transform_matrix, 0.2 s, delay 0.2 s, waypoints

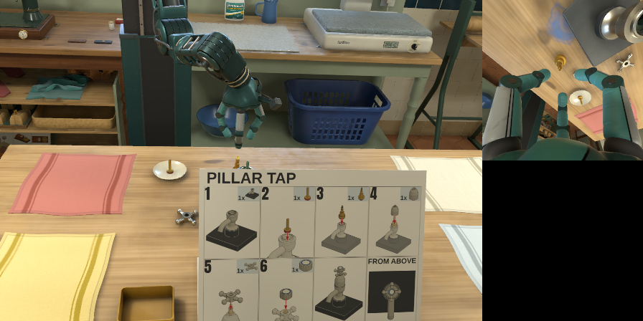R 446 185 143, 1 0 -100, 30 -95 0, 47, tips 0 -32 153, 27 16 152, -28 16 152. Base. Camera 1394 -32 716, -81 19 -55, 19 98 7
matrix: 0.955 0.298 0.006 0.446 0.298 -0.955 0.004 0.185 0.007 -0.002 -1.000 0.143; gripper: 0.047; thumb: 0.000 -0.032 0.153; index: 0.027 0.016 0.152; middle: -0.028 0.016 0.152
base: 0.000 0.000 0.000

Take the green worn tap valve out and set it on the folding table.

matrix: 0.952 0.306 -0.002 0.525 0.306 -0.952 0.002 0.180 -0.001 -0.003 -1.000 0.191; gripper: 0.026; thumb: 0.000 -0.022 0.152; index: 0.020 0.011 0.152; middle: -0.020 0.012 0.152
base: 0.000 0.000 0.001
